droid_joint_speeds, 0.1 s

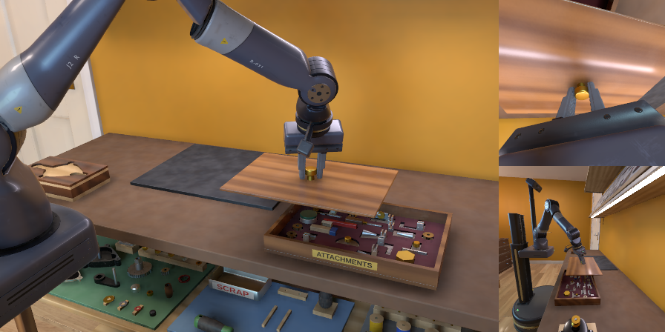R joints 49 56 66 25 55 -89, 496 -379 118, 31 16 -94, -44 90 1, 25. Torso joints 528. Base. Camera -374 -692 515, 82 43 -38, 44 -89 -6

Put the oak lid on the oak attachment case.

[0.35, 0.39, -0.72, -0.08, 0.42, -0.17, 0.85, 0.000, 0.000, 0.000, 0.00]
